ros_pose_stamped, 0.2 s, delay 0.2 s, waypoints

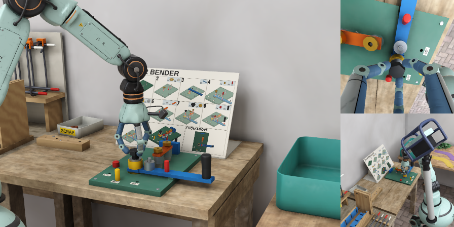R 319 -273 72, 0 0 -100, -95 33 0, 34, tips 0 -24 146, 24 7 146, -19 17 146. Base. Camera -928 -971 570, 88 41 -26, 42 -91 -2
pose: {position: {x: 0.3191, y: -0.2731, z: 0.0718}, orientation: {x: 0.581, y: -0.814, z: 0.000, w: 0.001}}
gripper: {position: 0.0337}
thumb: {thumb_x: 0.0000, thumb_y: -0.0244, thumb_z: 0.1461}
index: {index_x: 0.0238, index_y: 0.0068, index_z: 0.1459}
middle: {middle_x: -0.0192, middle_y: 0.0167, middle_z: 0.1459}
base: {forward: 0.0000, left: 0.0000, turn_left: 0.000}

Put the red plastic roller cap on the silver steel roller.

pose: {position: {x: 0.3186, y: -0.2735, z: 0.0738}, orientation: {x: 0.581, y: -0.814, z: 0.000, w: 0.002}}
gripper: {position: 0.0445}
thumb: {thumb_x: 0.0000, thumb_y: -0.0301, thumb_z: 0.1462}
index: {index_x: 0.0259, index_y: 0.0139, index_z: 0.1464}
middle: {middle_x: -0.0258, middle_y: 0.0153, middle_z: 0.1459}
base: {forward: -0.0001, left: -0.0001, turn_left: 0.001}
